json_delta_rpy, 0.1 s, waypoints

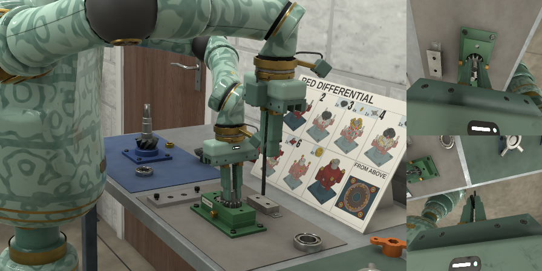R 479 -259 249, 0 1 -100, 54 -84 0, 5. L 428 -6 67, 8 -5 -100, -88 -47 -4, 13. Base. Camera 390 -1222 540, -2 96 -27, 100 3 3

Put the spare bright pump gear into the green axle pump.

{"right": {"position": {"x": -0.3, "y": 0.9, "z": -0.2}, "grip": 0.00}, "left": {"position": {"x": 0.5, "y": -0.1, "z": -4.5}, "rotation": {"roll": 0.0, "pitch": -0.1, "yaw": 0.0}, "grip": 0.00}, "base": {"forward": 0.3, "left": 0.0, "turn_left": 0.0}}
